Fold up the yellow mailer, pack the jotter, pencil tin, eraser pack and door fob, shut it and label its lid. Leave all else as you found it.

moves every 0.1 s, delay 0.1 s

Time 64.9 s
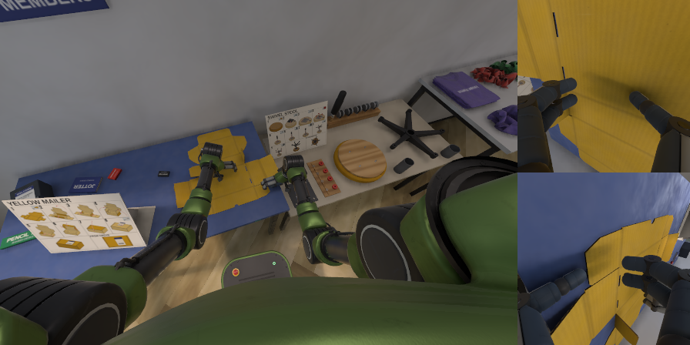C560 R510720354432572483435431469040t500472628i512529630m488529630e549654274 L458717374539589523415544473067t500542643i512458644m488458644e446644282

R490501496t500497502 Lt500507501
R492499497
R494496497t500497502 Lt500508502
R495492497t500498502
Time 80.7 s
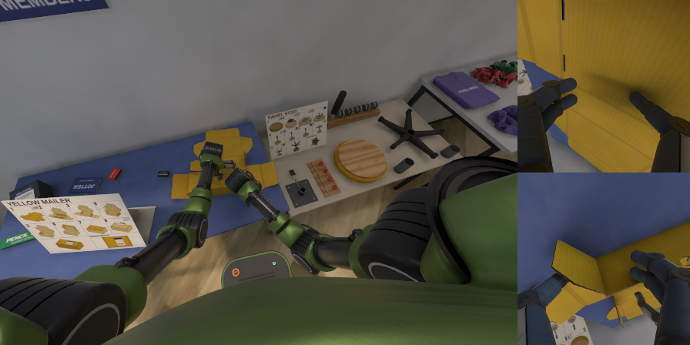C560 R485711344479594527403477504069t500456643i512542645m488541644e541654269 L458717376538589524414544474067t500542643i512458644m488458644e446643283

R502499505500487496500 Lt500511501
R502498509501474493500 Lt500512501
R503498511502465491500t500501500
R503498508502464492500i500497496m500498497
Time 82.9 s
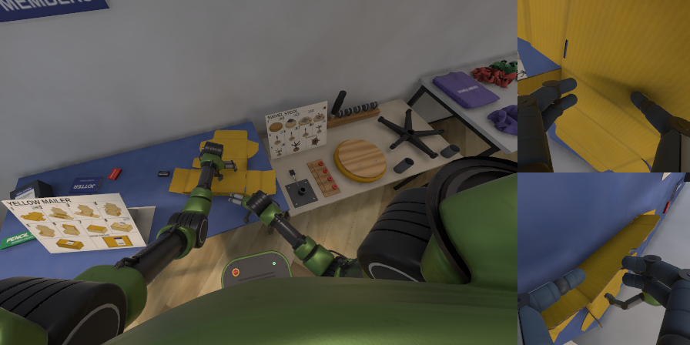C560 R473707332431561539434425501043t500470629i512529631m488529631e561655250 L458716375537590523414543472069t500544644i512458644m488458644e446643283

R498501503
hold
R499501502 Lt500509501
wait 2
R493510508501501497500 L504513499
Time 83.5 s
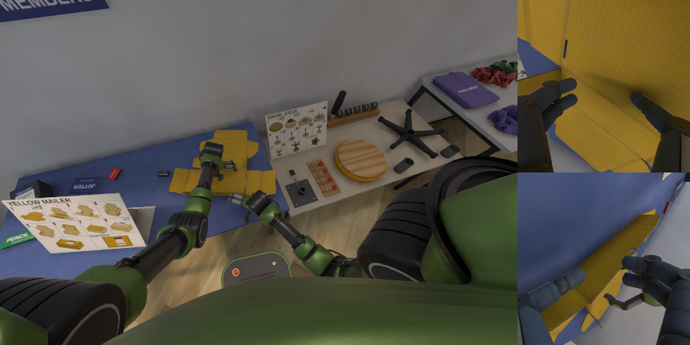C560 R473707332431561539434425501043t500470629i512529631m488529631e560655250 L458717375537590523414543472069t500544643i512458644m488458644e446643283

R488519515502502494500 L504511499
R487526522504502494500
R492526524505501495500
R501519527504497498500
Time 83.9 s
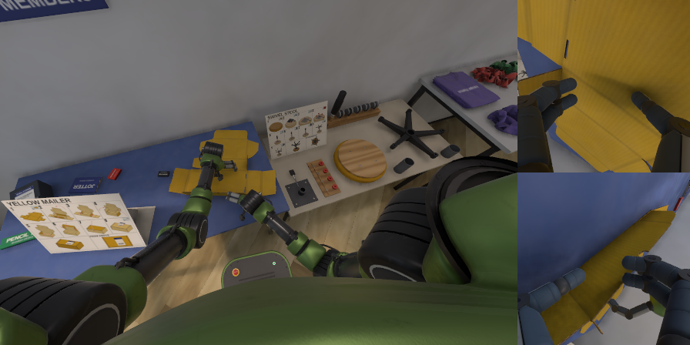C560 R469715338436564543429429499043t500470629i512529631m488529630e555655255 L458716375538590523414543473070t500545643i512458644m488458644e446643283

R508509529502492499500 L503511498t500507501
R511502527501489500500
R511500522500489500500
R510499518500489500500 Lt500509501
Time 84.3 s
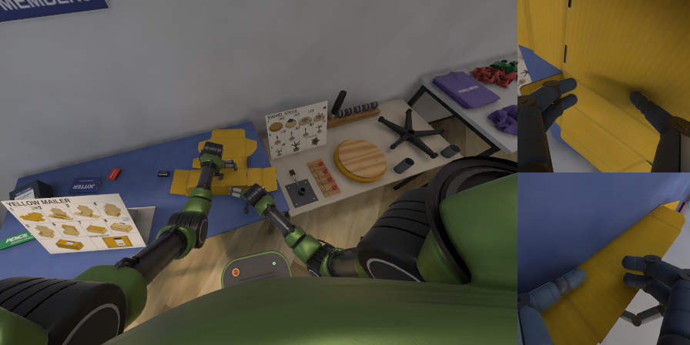C560 R472717345433563538429430491043t500470629i512529631m488530630e552655257 L458716376539589524414544474068t500542644i512458644m488458644e446643282

R509499517500488500500t500499501m500498501
R508499516500488500500 Lt500511501
R508498515500489500500 Lt500512501
R505491506499494501500 L501512493t500513500
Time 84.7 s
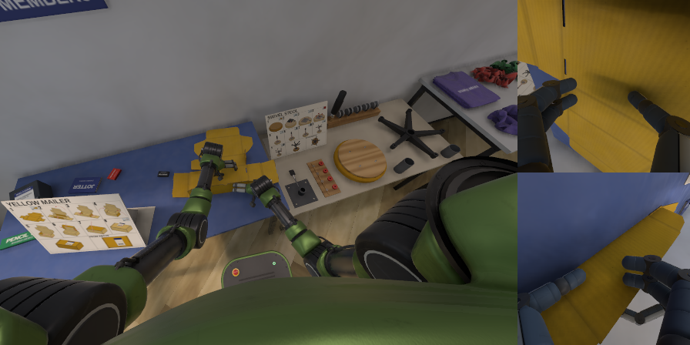C560 R476717351428564526431430480042t500471629i512529631m488529631e549655261 L458717376540589524414545475065t500540644i512458644m488458644e446643282

R502482497497500502500m500499500 L501513493t500514500
R497475494495507504500t500499501 Lt500515500
R492473498494512506500 Lt500516500
R487479508496510505500t500500499 Lt500518500
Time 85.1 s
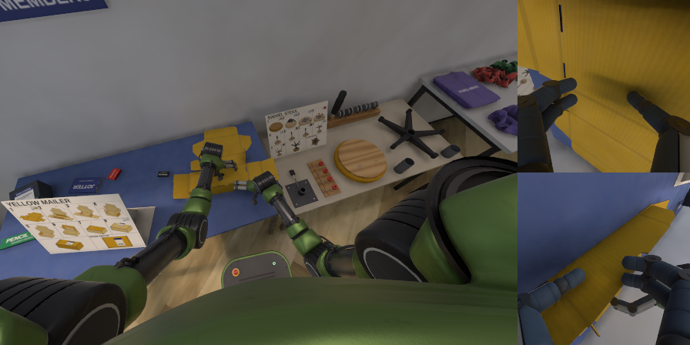C560 R475710350426562527433427488043t500469630i512529631m488528631e550655260 L458717376539589524414545475065t500539643i512458644m488458644e446643282

R486487516m500501500
R488497523499502500500t500502499 Lt500519500
R492506524499501497500t500502500 Lt500519500
R495513524499501496500t500502500 Lt500520500
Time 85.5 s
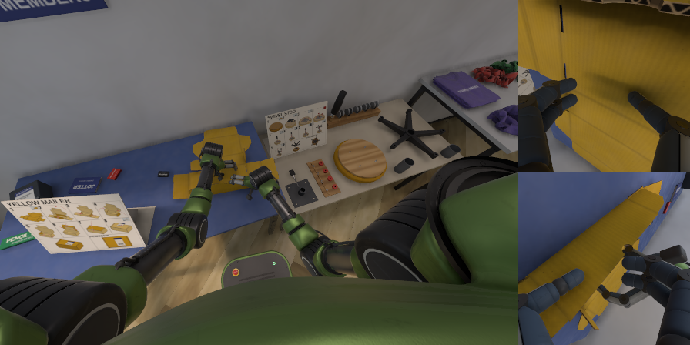C560 R472708356427562530434425493044t500469629i512529631m488529631e547655264 L458717376539589524414545475065t500540643i512458644m488458644e446643282

R496517522500501495500
R498520519 Lt500521500
R499521515500500497500t500499501
R499516512500500499500 Lt500522500
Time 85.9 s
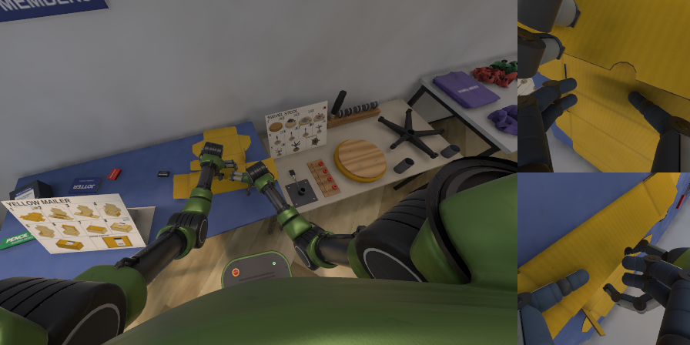C560 R471714363431566530430429495036t500476626i512529631m488529631e543654272 L458717376539589525414545475067t500541643i512458644m488458644e446643283

Rt500491506
R498509505t500488507 L500514493
Rt500485508 Lt500520499
Rt500483509 Lt500520499
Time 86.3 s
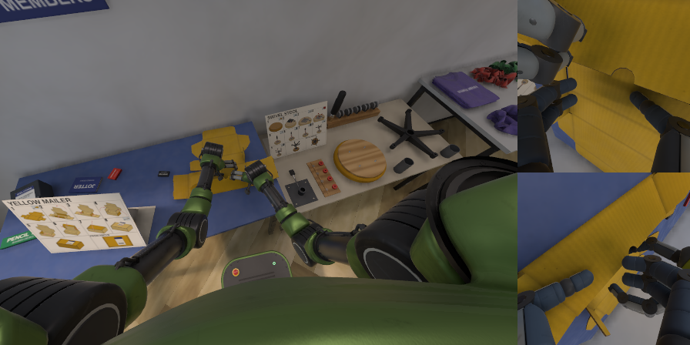C560 R472715365433567531428431495033t500480625i512529631m488529631e541654275 L458716377539589525414545475069t500543643i512458644m488458644e446643284

R498506502t500480509
R500494494500498504500t500478509
R504482484499498505500t500477509
R511480472496498506500t500479506
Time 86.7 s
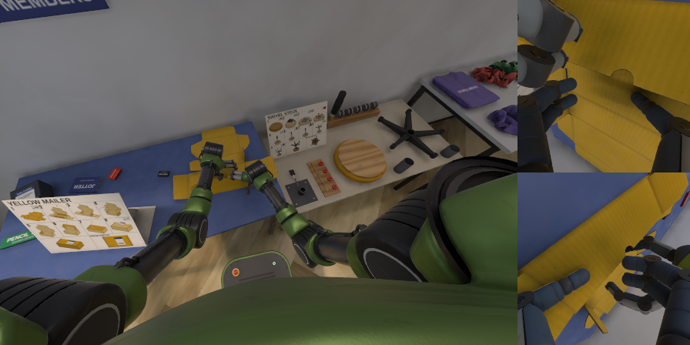C560 R472712362431566530430429495044t500468632i512529631m488529631e543654272 L458716376539589524414544474069t500544643i512458644m488458644e446643283

R518484465493498505500
R526493463491498503500t500494500
R533500467491497501500t500502499
R537501478493492499500t500511497 Lt500518500
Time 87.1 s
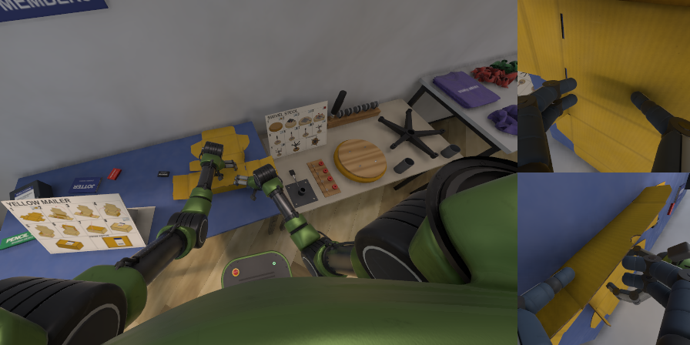C560 R480708350428565523433426500056t500456634i512529631m488529631e549655261 L458716376539589524414544474070t500544643i512458644m488458644e446643283

R537500490495487498500t500513496
R531501500496486498500
R524505504496489498500t500505498
R514505503497493498500
